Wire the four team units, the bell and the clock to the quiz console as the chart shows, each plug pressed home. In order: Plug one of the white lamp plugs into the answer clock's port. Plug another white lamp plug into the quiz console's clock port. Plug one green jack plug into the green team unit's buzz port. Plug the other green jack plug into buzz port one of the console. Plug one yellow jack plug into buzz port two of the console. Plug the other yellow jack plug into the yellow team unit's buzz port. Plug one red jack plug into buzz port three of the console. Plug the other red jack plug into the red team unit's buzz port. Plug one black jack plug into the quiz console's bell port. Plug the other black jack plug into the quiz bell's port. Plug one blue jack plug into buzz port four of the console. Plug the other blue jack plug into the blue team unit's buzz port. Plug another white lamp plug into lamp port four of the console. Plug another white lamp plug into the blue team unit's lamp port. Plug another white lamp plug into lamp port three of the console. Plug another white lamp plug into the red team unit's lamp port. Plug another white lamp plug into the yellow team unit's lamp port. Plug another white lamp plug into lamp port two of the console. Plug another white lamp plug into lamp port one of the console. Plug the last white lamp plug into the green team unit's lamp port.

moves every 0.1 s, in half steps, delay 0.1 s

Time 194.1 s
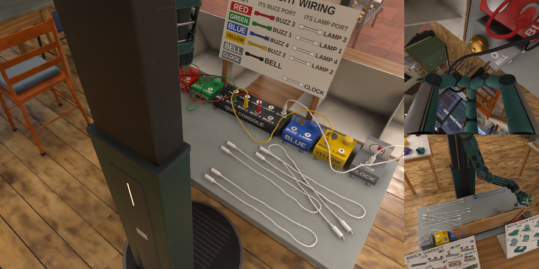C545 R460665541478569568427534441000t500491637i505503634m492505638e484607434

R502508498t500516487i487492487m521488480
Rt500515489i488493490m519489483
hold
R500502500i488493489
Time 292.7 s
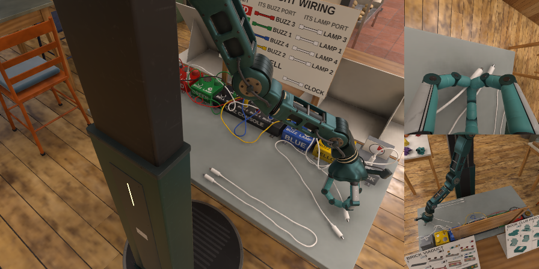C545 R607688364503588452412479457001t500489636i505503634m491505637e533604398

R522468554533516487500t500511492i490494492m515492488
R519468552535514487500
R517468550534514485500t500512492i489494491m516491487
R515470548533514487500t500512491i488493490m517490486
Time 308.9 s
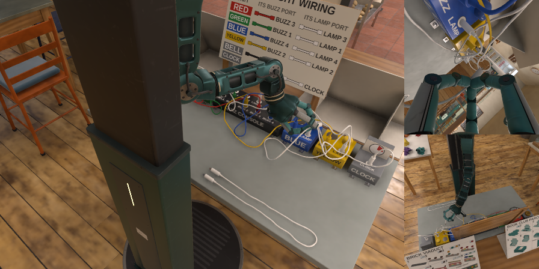C545 R591661418586547478550414510001t500490637i505503634m491505637e490612404

R490492544478470501500
R488494544476470501500
R488494542476468501500
R486494542478468501500
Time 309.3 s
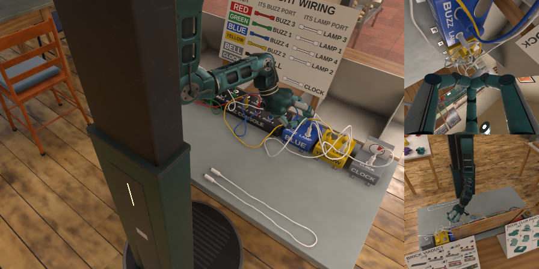C545 R589660427589545491545418535001t500490637i505503634m491505637e490612403

R484494543478470499500
R482494543478470499500
R480494543478470499500
R477492541478470499500
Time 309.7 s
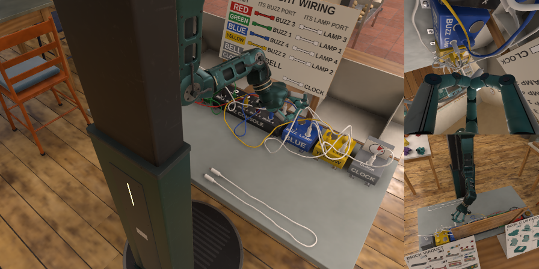C545 R585658437590544503535426557001t500490637i505503634m491505637e490612402

R475492540475470497500
R475490540475468495500
R475490540477468495500
R473490538477470495500
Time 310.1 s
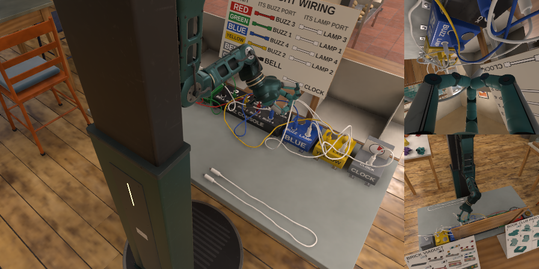C545 R580657446588544515519437575001t500490637i505503634m491505637e490612400

R471490538477470495500
R469490539479470493500
R469490537479470493500
R470490534477470493500
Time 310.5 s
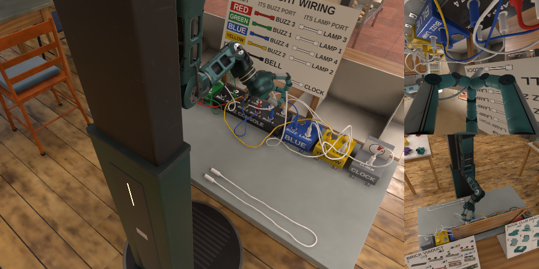C545 R574655454585544527499450587001t500490637i505503634m491505637e490612398

R470490532477470493500
R470492532479470491500
R470494532479470491500
R472496532477470491500
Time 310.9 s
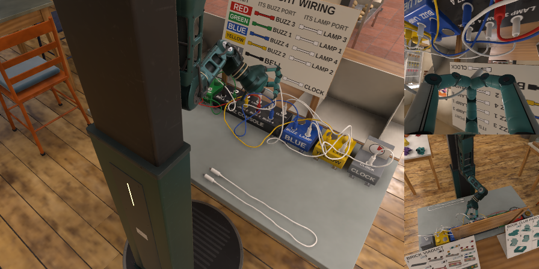C545 R568653461581545538477465591001t500490637i505503634m491505637e491611396

R472498532477470491500
R474500532477470491500
R474502530477470491500
R476504530477472491500
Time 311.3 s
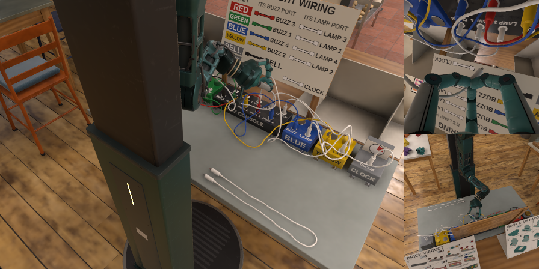C545 R561652468575547547456483588001t500490637i505503634m491505637e492611394

R476506528477472491500
R478508527477472491500
R479512525475472491500
R480514527475472491500
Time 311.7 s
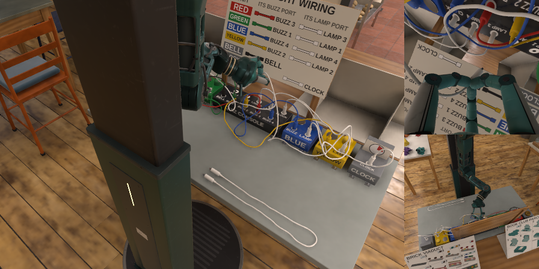C545 R556654474568551552438501579001t500490637i505503634m491505637e493611394

R481516525475472493500
R483516523475474493500
R484512518479478493500
R488510514485484494500
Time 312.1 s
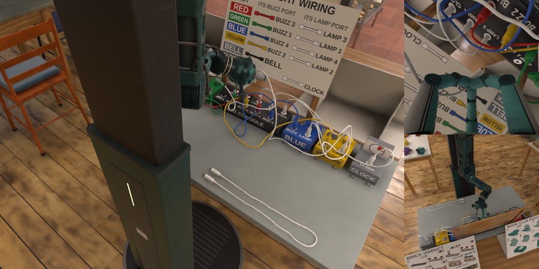C545 R552657480560558555425518564001t500490637i505503634m491505637e494612396

R493506507492492497500
R498504502
hold
hold
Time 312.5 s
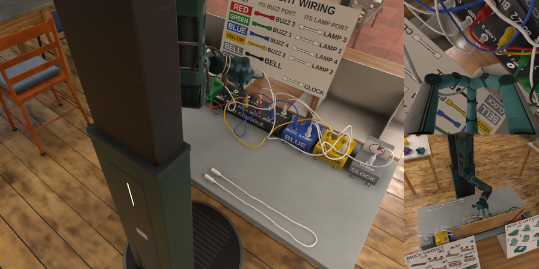C545 R550659481558560555421525556001t500490637i505503634m491505637e495612396

hold
R499522510490492499500
R497544521480486499500
R498554527473482498500
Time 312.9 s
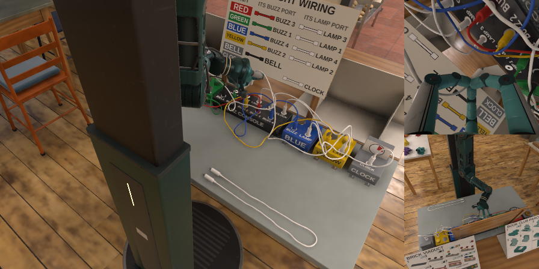C545 R550663483556564553419529550001t500490637i505503634m491505637e495612399

R495552525475482497500t500516487i485491486m520488481
R498542514484490498500t500518485i483490483m522487478
R499526504t500517486i483490484m521488479
R500512500t500515489i487492488m518490484
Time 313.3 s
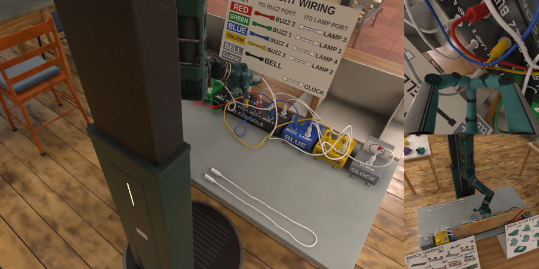C545 R550672487553569549416536540001t500490637i505503634m491505637e496612404

hold
hold
R500500500
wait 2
R500502500500498500500
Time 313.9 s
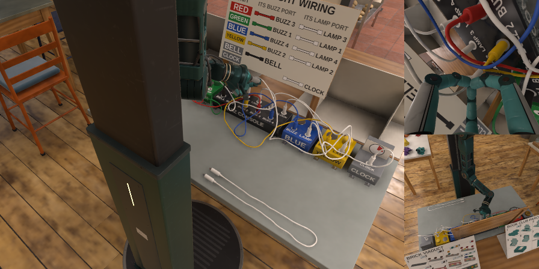C545 R549673487553569549416535540001t500490637i505503634m491505638e496612405

R498508500
R498512500498498498500
R498512500498498498500
R500510500
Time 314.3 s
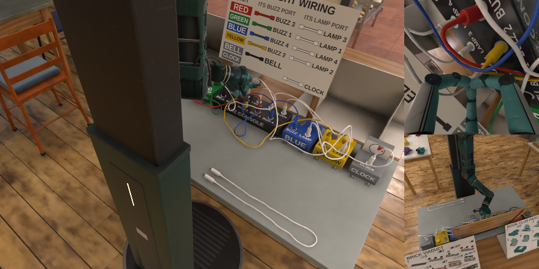C545 R549674487552569550415536539001t500490637i505503634m491505638e496612406

R500512500
R502512500
R502512500
R500514500t500517487i485491486m520488481
